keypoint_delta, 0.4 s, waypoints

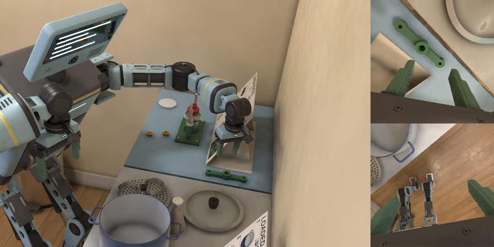R -278 803 1021, 0 100 0, -57 0 -82, 110. L 252 993 1406, -5 99 9, -92 -1 -38, 56. Base. Camera 1132, 5 53 85, 100 -9 0

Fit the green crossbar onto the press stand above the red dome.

R500500500 L520587510497498527504497506 B500500500
